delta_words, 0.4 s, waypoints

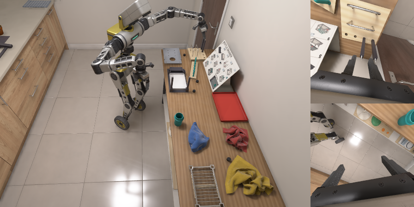R -70 956 1001, 0 100 0, 72 0 -70, 110. L 516 1032 1782, 34 94 2, -6 1 100, 35. Base. Camera 1238, 2 76 65, 100 -3 0

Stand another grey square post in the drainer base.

R right 0 L right 23 down 60 away 1 tipaway 0 B500500500
